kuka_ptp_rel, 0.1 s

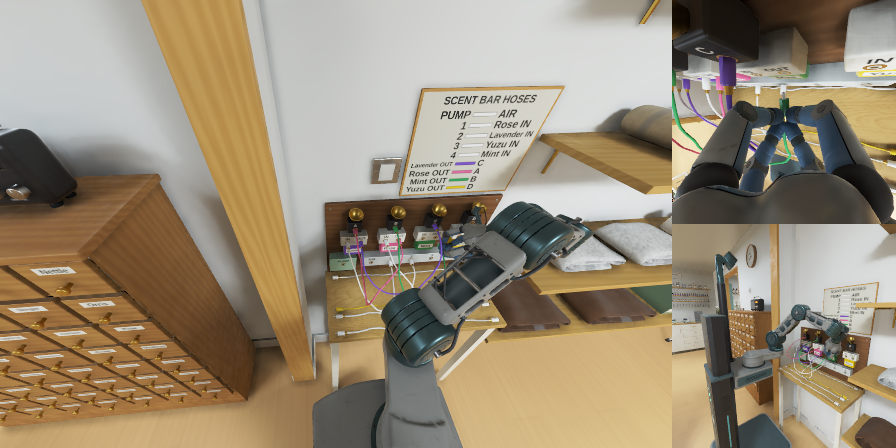R joints 13 59 39 83 -73 58 131, 515 -283 218, 37 47 -80, -63 -51 -59, 6, tips 0 -13 156, 16 0 157, 0 12 158, -9 0 158. Torso joints 550. Base. Camera 24 154 810, 75 -8 -66, -11 -99 0

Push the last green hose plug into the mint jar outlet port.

PTP_REL {A1 4.22, A2 -6.92, A3 -0.58, A4 -0.37, A5 0.39, A6 1.03, A7 4.05}
GRIP(0.0)
